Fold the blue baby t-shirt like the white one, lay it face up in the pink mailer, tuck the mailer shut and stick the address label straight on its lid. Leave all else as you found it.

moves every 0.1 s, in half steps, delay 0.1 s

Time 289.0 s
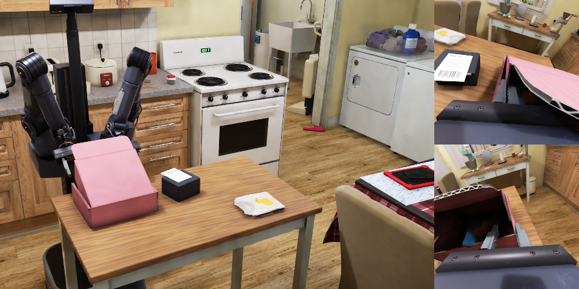C523 R368705659546543422411515456037e328606682 L423705676548543424420485441003e421607734

L513500480 B487500500
L510498485 B490500500
L506498487 B492500500
L505498491 B494500500
hold
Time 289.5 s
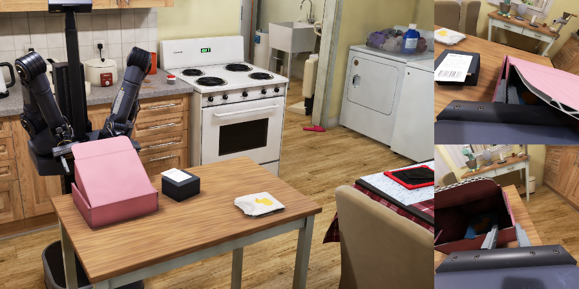C523 R365705663546543422411515456037e325606688 L424705676548543424420485441003e420608739

hold
hold
L500498502500500500500
hold
R498498502
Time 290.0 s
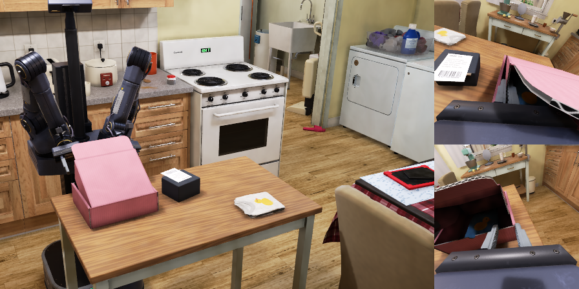C523 R365705664546543422411515456037e325606688 L424705676548544424420485442003e420608740

R496498499506498497500 L498500502
R493498493511496494500e437488496
R489494489515494494500e411486498
R485494492517494494500e404488503
R485494496515494494500e411494502
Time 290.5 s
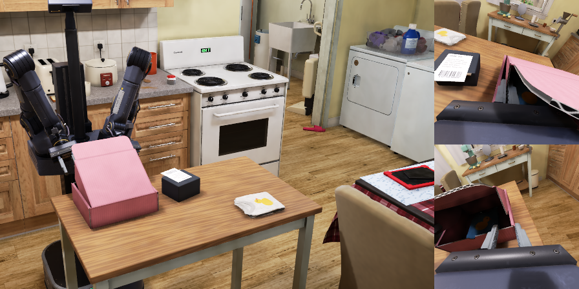C523 R364705662549548427413522455037e314604688 L424705676548543424420485441003e420608740

R488498498513494494500e417506497
R492498497511496494500e414516489
R492496497511496494500e405524486
R489494495511496494500e400526493
R489494493513494494500e406524502
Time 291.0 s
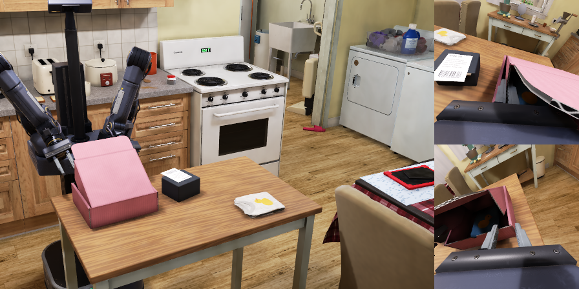C523 R361704661555553435416531455037e291606687 L424705676548543424420485442003e420608740

R489494493513494494500e415524511
R489494493517494494500e416522521
R487494492521494491500e417522531
R485490490525492489500e422520539
R485490490525490489500e435518539
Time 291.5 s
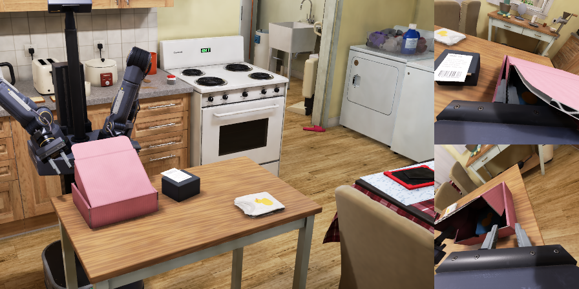C523 R358703659562559447421543456037e269612692 L423705676548543424420485441003e420608740

R485490490527490488500e444518536
R487490492529490488500e459516528
R491486493531490488500
R493486495532488486500
R498486498532488486500e502498502
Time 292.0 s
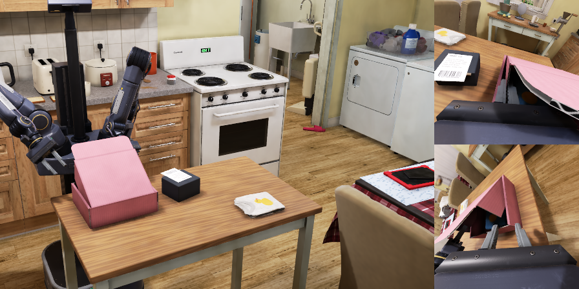C523 R355700656572562469431562463037e257615700 L423705676548544424420485441003e420608740

R500486498532488486500e515490494
R504482499531488488500e523488489
R504480499533488488500e522492483
R502478500534488485500e521496479
R502476500534488485500e517502474
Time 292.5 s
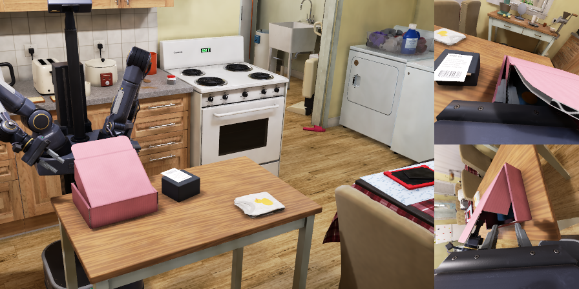C523 R355696655582557495443579477037e260614699 L423705676548544424420485441003e420608740

R504474501532488486500e514508470
R506472501532488486500e512512466
R504474501533488488500e511516464
R504474501533486488500e513518462
R506476501533488488500e515520462
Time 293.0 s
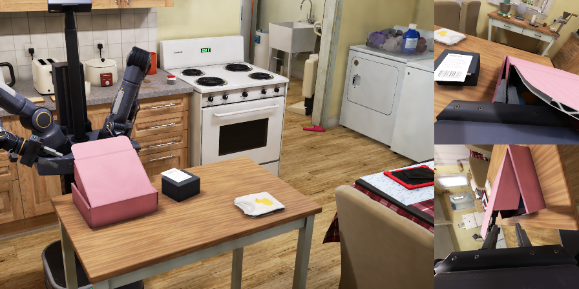C523 R355689654588544520456590497037e263616691 L423705676548544424420485441003e420608740

R508476503532488486500e515520462
R508476503532488486500e517522461
R506478503531488488500e517520463
R508482503529490488500e518522465
R508484503529490488500e520522465
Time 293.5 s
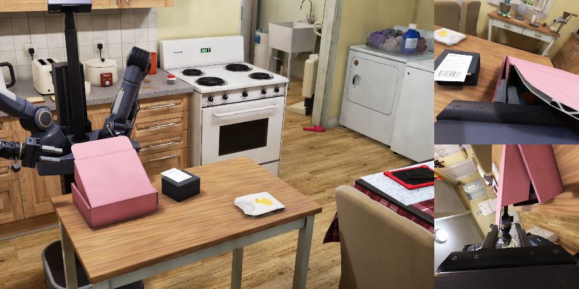C523 R357684654589525539466592519037e268621682 L423705676548544424420485441003e420608740

R509486505527490488500e522522465
R509488505527490488500e524520467
R509492505525492489500e524520469
R509496505523492491496e526520470
R513496508517494494500e521514477
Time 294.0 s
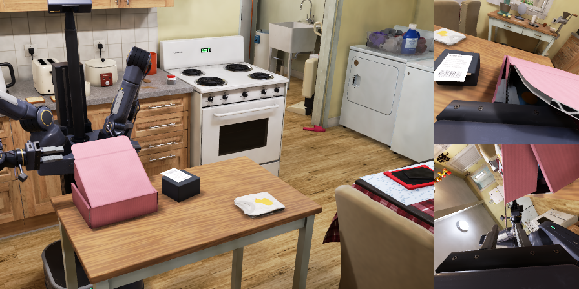C523 R359681654587505550473588538037e273626673 L423705676548544424420485441003e420608740

R520498513
R527498519
R533498524
R536498526
R534498526
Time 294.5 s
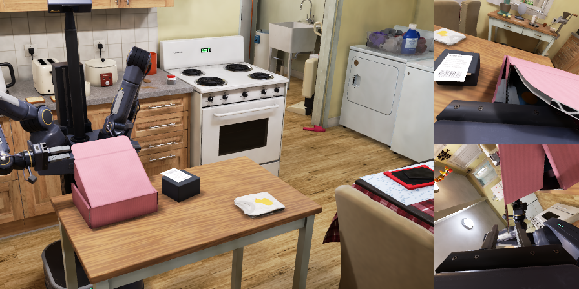C523 R366681658585500552474586543037e277627670 L423705676548544424420485441003e420608740

R523498519
R511498511500500500497
hold
hold
hold
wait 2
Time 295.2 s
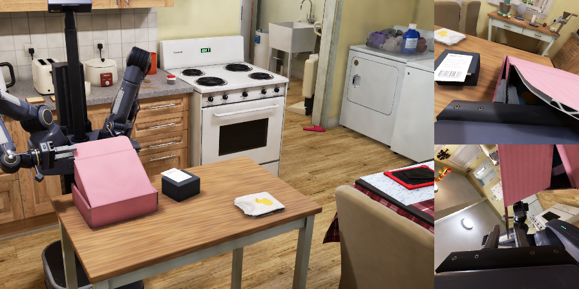C523 R370681660585500552474586543030e279626669 L423705676548544424420485441003e420608740

R500498502500500500497
R502498502500500500497
R503500504
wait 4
L500498502500500500534
hold
hold
hold
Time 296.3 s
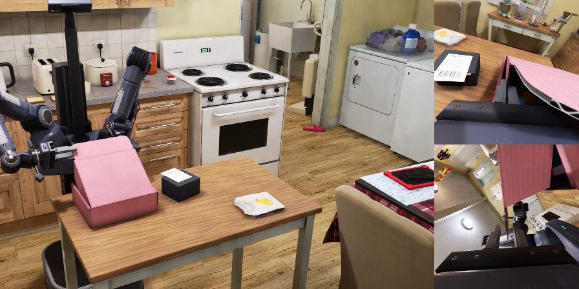C523 R370681661585500552474586543027e279627669 L423705676548544424420486441003e420608740

hold
L500500502
hold
hold
hold
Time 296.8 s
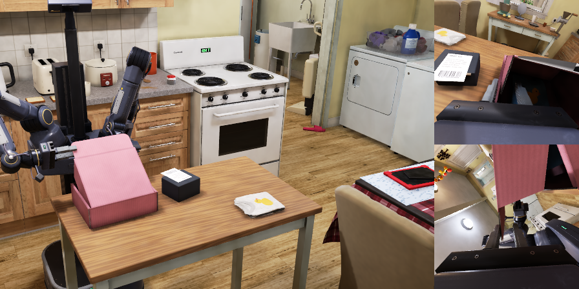C523 R370681660585500552474586543027e279627669 L423705676548544424420485441037e420608740

hold
L494498515
L490496528
L486496534
L486496534e507500505
R500498502 L488496532498500500500e515504506
L492494531e513502506
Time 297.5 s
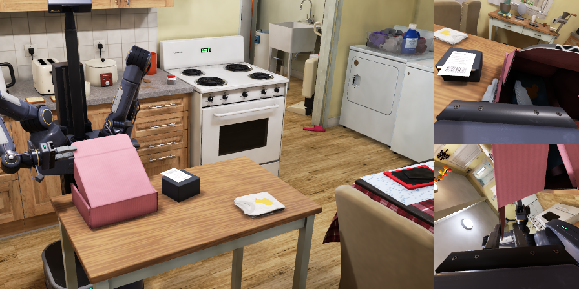C523 R370681661585500552474586543027e279627669 L421705682548544424420485442037e420607741

L495494527500500500500
L501494522502502498500
L511496521504504497500
L523494523506504497500
L538492527508506497500
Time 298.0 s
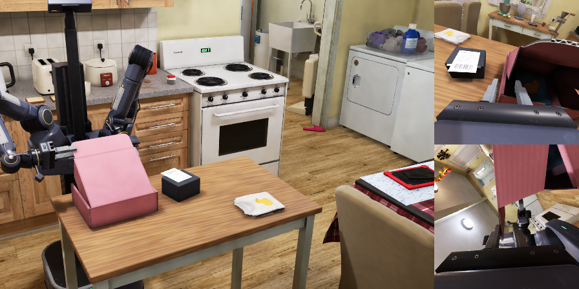C523 R370681660585500552474586543027e279627669 L421704688547544423419487443037e422606744

L548492530507506495500
L557492531505506495500e538490572
L557490531505506495500e537492578
L552488525508506497500e526490577
L545486520508506497500e514488575
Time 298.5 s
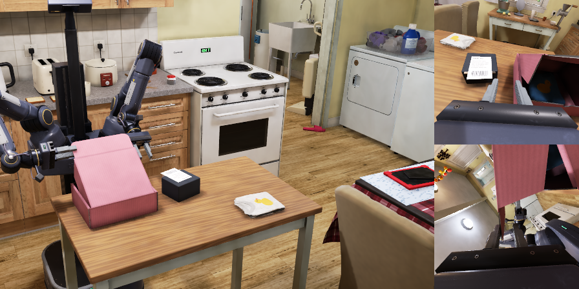C523 R370681660585500552474586543027e279627669 L433702694545546424416493446037e430603760

L534484510510504501500e493484570
L526478499515502504500
L524468485517502506500
L525462473517502508500
L526460464517502510500
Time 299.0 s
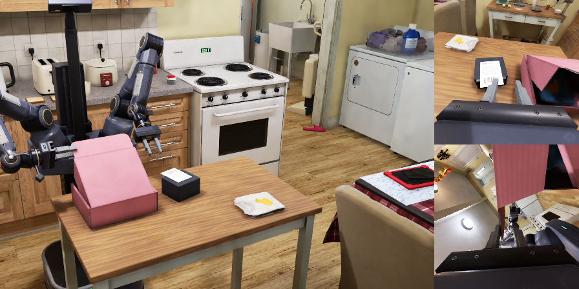C523 R370681661585500552474586543027e279627669 L442697695542555428414498449037e428598779

L525460458517502510500
L522464455515502508500
L518470455515502506500
L517474459515502506504
L517482457515500508500
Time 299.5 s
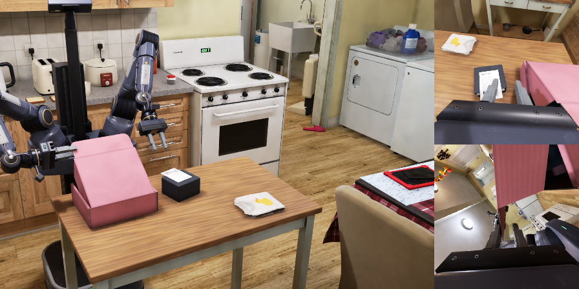C523 R370681660585500552474586543027e279627669 L448688684536568436414499450037e423597781

L516490453515500510512
L510498450515502510500
L501502449515502508517
L495506446515500508500
L490508443515500508509
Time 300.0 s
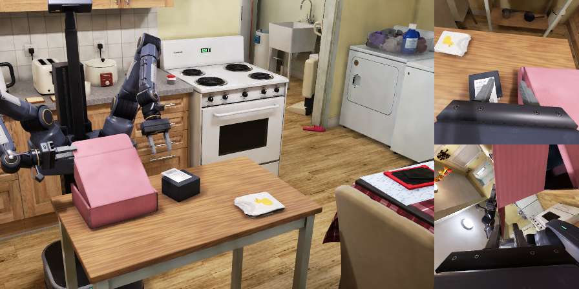C523 R370681660585500552474586543027e279627669 L451685671530578446413500450058e427599770

L486508441513500508500
L482510440513498508508
L478512438513498508500
L474512441513500508509
L472512443511500509500e509540432
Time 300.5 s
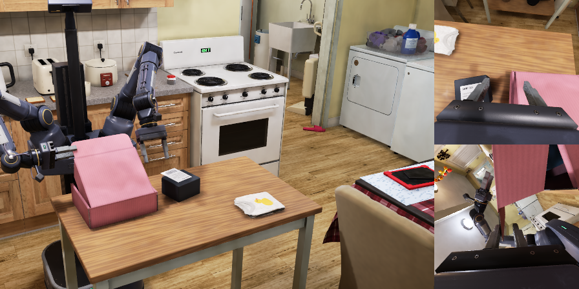C523 R370681660585500552474586543027e279627669 L447688655525587457414500449075e430606753

L475512445511500509508
L475514447513500508500
L471514451513500506507
L472514453511500507500
L472512457509500507500
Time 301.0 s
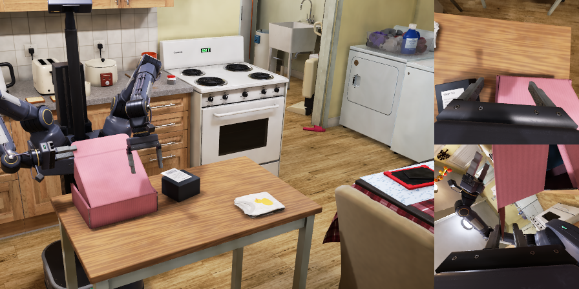C523 R370681660585500552474586543027e279627669 L440692641518593468414500449099e430616735

L475512463507498505500
L473514465506500503500
L475516467504500503500
L473518467
L472518469502498502500
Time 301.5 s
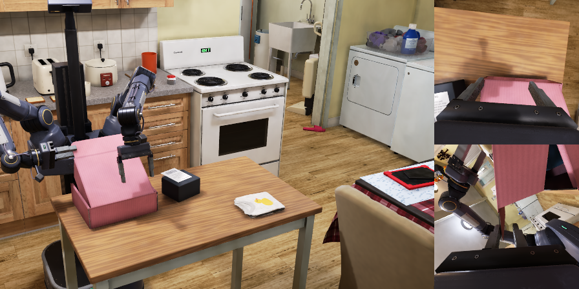C523 R370681660585500552474586543027e279627669 L433696630514596475414499449099e425626722

L472518471502500502500
L474518473502500502500
L475518475502500502500
L475518477502500502500
L475518479502500502500
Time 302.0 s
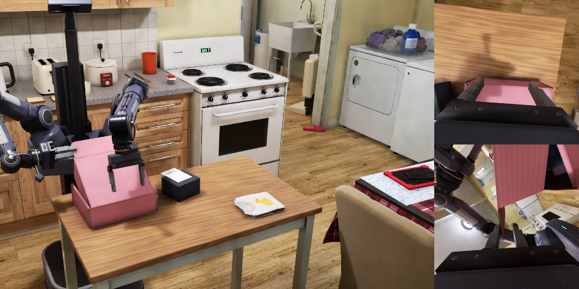C523 R370681660585500552474586543027e279627669 L426701622512597478414499449099e419635713

L475518481502500502500
L476516483502500502500
L478514485502500502500
L478514485
L480514487502498502500
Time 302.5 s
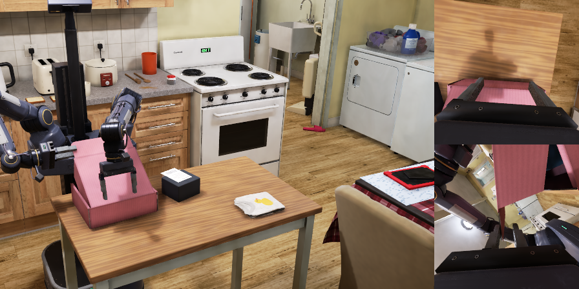C523 R370681660585500552474586543027e279627669 L419706617511597480414499449099e413645707

L481512490
L487508496
hold
hold
hold
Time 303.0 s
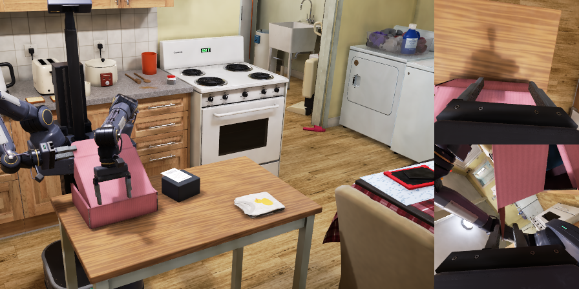C523 R370681660585500552474586543027e279626669 L415709614510598482415499448099e408651703

hold
hold
L501498506
hold
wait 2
R503500504 L499506506
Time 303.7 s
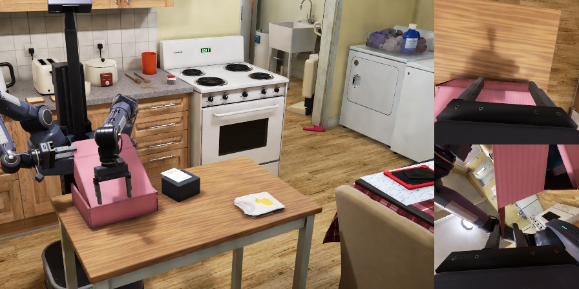C523 R370681660585500552474586543027e279627669 L415708614510598482415499448099e408651704

R504500503498500500495 L499514508
R506500503 L499520510
R506500503 L497522510500502502500
R504500503 L495524511
R504500503 L495524509500500500500
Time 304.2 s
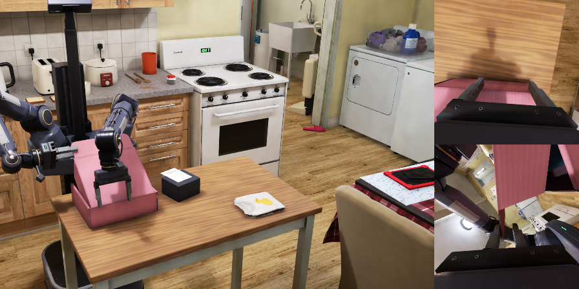C523 R371682660585500552474587542022e279627669 L415713615510598482414499449099e410649704

R504500503500500500496 L497522508
L499518508
R502498502500500500496 L501508506
hold
R501498504500500500497
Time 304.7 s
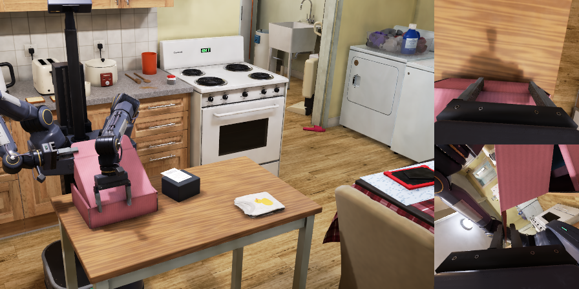C523 R371682660585500552474587543014e280627669 L414718616510598482414499448099e411649705

R501500504
R501500504498500500497
hold
R501498504500500500497
hold
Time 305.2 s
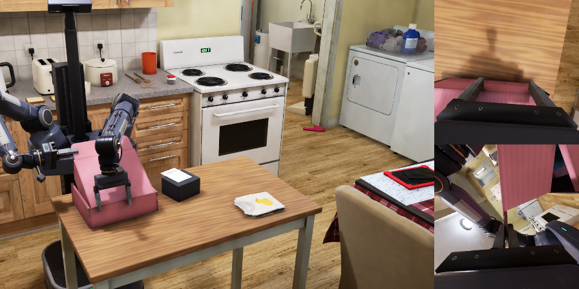C523 R371682660585501552474587542003e280627669 L414718616510598482414499448099e411649705

hold
hold
hold
R500498502500500500506
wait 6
R501502504496500497500
R501504504491500493500
R501504504489500491500
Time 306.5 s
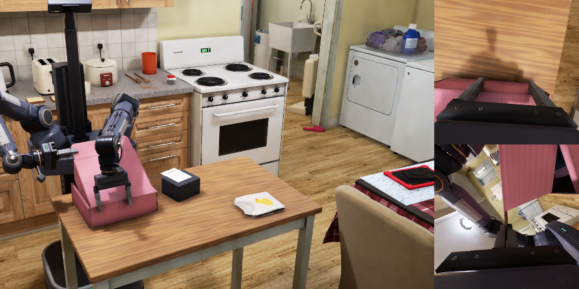C523 R371682661586500552475588541002e280627669 L414718616510598482414499448099e411649705

R501504504487500492500
R501504506485500490500
R501506506483500490500
R501506506482500488500
R499506504480500488500e489514493
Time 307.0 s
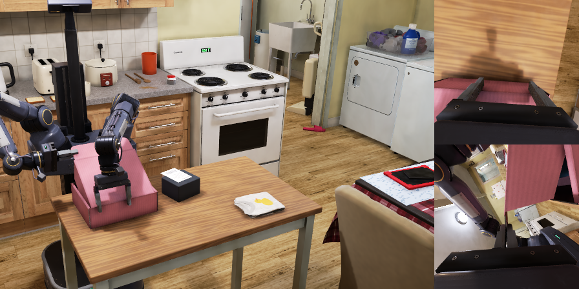C523 R371684661585500552482594529002e279628668 L414718616510598482414499448099e411649705

R499506504480500487500
R499506504478500487500
R501508506476500485500
R501508504476500485500
R501508504476500485500
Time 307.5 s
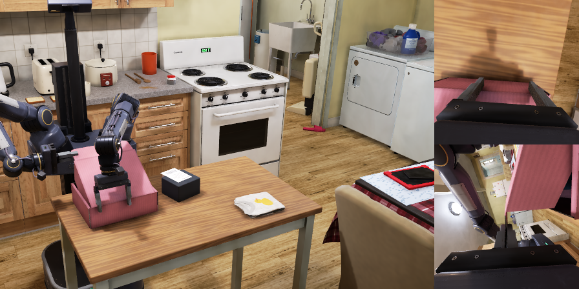C523 R371686662585500552493599512002e277631667 L414718616510598482414499448099e411649705

R501508504476500485500
R501508504474500483500
R501508504474500483500
R501508504474500483500
R500508502476500485500e489520493
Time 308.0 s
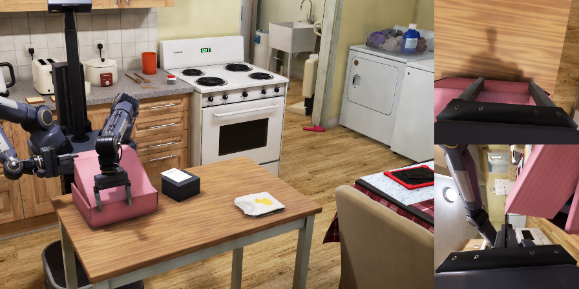C523 R371688662585500552506599491002e276634666 L414718616510598482414499448099e411649705

R500510502476500485500
R500510502476500485500
R502508502476500485500
R502508500474500483500
R502508500476500485500
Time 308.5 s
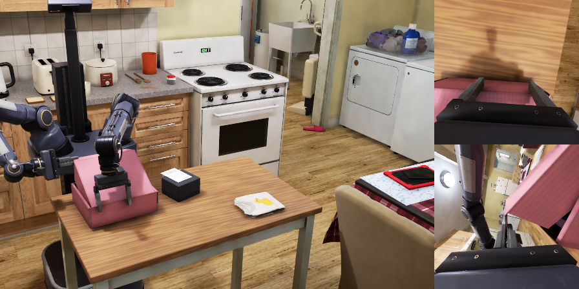C523 R371691662585500552518594471002e273638665 L414718616510598482415499448099e411649705

R502508500478500487500
R502508500480500487500
R502508500480500487500
R502506500480502488500e491518495
R502504500483502490500
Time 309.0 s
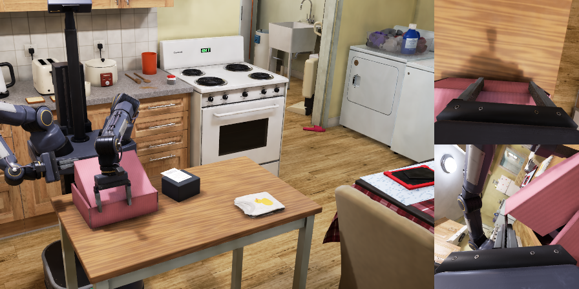C523 R371693661585499552529584454002e273641663 L414718616510598482415499448099e411649705

R502504500483500490500
R502504500485500490500
R502504500485500492500
R502502502487500494500
R502500502491500495500
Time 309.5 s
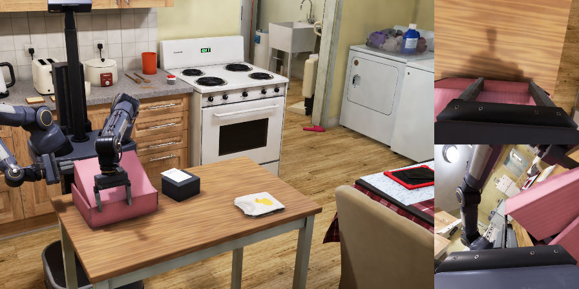C523 R371695660585500552535575444002e271644662 L414718616510598482415499448099e411649705

hold
hold
R500498502498500500510
R501498504498500500507
hold
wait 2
